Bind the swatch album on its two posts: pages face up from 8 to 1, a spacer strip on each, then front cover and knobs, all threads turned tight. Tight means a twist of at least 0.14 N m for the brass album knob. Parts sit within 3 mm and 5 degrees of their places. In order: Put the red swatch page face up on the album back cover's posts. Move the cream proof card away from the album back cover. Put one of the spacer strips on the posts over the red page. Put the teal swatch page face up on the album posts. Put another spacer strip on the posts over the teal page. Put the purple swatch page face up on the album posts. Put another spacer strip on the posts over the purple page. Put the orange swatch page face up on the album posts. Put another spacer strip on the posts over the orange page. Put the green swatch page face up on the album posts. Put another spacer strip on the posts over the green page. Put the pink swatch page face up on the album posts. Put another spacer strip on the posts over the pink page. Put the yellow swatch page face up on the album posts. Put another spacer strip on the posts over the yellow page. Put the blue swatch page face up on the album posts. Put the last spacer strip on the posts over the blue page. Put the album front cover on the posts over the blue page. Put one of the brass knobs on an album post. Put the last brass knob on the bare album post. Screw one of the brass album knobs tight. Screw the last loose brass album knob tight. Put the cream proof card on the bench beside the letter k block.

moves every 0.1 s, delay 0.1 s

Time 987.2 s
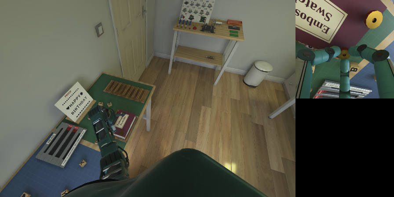C551 R440699345494599487464486408018t500482650i515508650m485509650e468636278 E448552

R501500500500561499500
R501500500500561499500
R501500500500561499500
R501500500499561499500
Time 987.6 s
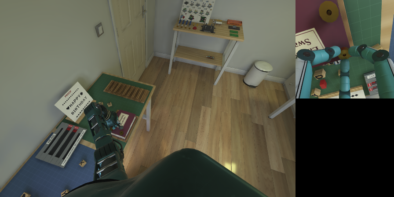C551 R439699345487599497406486468018t500482650i515508650m485509650e463630284 E448552

R501500500499561500500
R501500500499561500500
R500500500499561500500
R500500500499561500500
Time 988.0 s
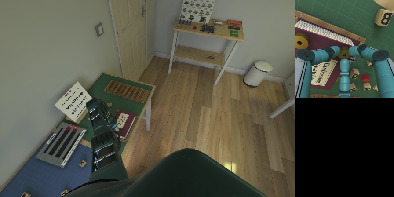C551 R440699345488599508415486551018t500482650i515508650m485508650e461623292 E448552

R500500500499561500500
R500500500499561501500
R500500500499561501500
R500500500499561501500
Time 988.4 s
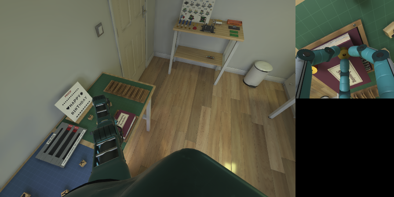C551 R440699345498599514485486598018t500482651i515508650m485508650e463619297 E448552

R499500500499561501500
R499500501500561501500t500510496i489492494m510494495
R500500501500560501500
R500500501500560501500
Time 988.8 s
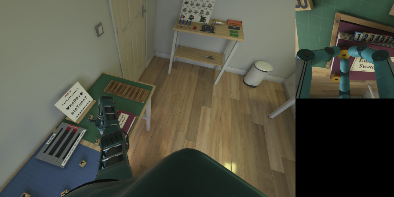C551 R439699345510599510565486575018t500481651i514508650m485508650e468625293 E448552

R500500501500561501500i490492494
R500500501501561501500i490492494
R500500501501560500500i490492494
R500500501501560500500i490492494
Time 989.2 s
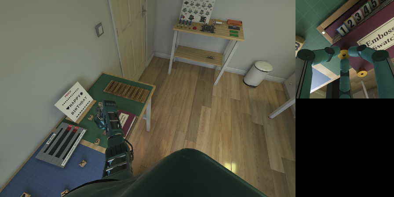C551 R440699345514599499599486498018t500482651i514508650m485509650e472633285 E448552

R500501501500559500500t500510495i490492494
R500500501501553501500i491493494
R500500501501544501500t500508496i493494496m508495496
R500500501501526500500t500502499i498498499m503498499
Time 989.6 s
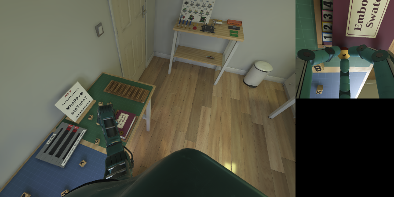C551 R440699345509599490568487428018t500482651i514508650m485509650e473637278 E448552

R500500501500510500500t500499500i501500500m499500500
R500500501500502500500t500498500
Rt500498500i501501500m499501500
Rt500497500i502501500m499501500
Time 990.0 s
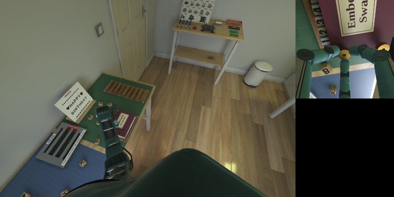C551 R440699345507599489555487417022t500480651i515509651m483510651e472637277 E448552

Rt500498500m499501499
hold
hold
R500500499499476500500
R500500499499452500500
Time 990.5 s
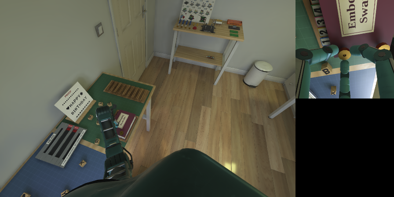C552 R440699345508599489557487419026t500478651i517510651m482511650e472637276 E448552

R500499499500440500500t500498501i503502501m498501501
R499499499501439500500t500497501i504502501m497502502
R499500500500439500500i504502501
R500500500500440500500t500498501i503502501
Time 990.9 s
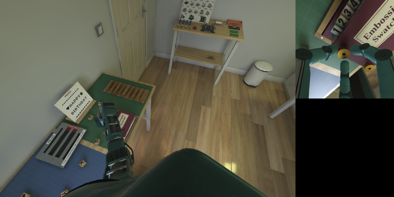C552 R439699345514599499599486490030t500476652i520511651m480512651e473635281 E448552

R500500500500440501500m499501501
R501500500499439501500
R501499500499440500500
R500499500500440500500
